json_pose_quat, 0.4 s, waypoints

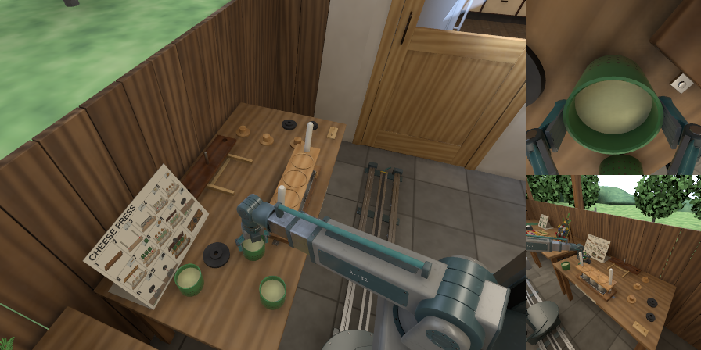R 573 -173 51, 0 0 -100, -77 -64 0, 89. Base. Camera 329 331 1030, 25 -64 -73, -93 -36 -1
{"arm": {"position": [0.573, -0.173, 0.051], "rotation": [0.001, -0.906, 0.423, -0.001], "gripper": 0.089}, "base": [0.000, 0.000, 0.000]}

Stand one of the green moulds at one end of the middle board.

{"arm": {"position": [0.589, -0.178, 0.099], "gripper": 0.079}}
